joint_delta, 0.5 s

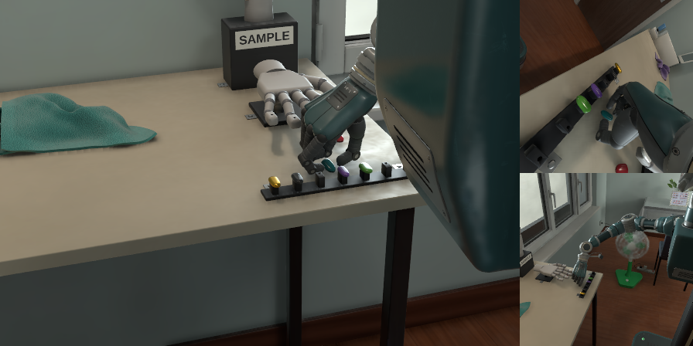R joints 77 26 -102 74 117 -46 -82, 568 28 -1, 23 5 -97, -34 94 -3, 12, tips 18 27 106, 17 66 108, 6 44 74, -10 40 66, -21 39 59. Torso joints 641. Base. Camera -444 301 534, 88 -15 -46, -17 -98 -2

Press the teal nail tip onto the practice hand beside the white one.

R502498498498500498507492t500505500i501495500m500500500r500500499l499500499 B500500500
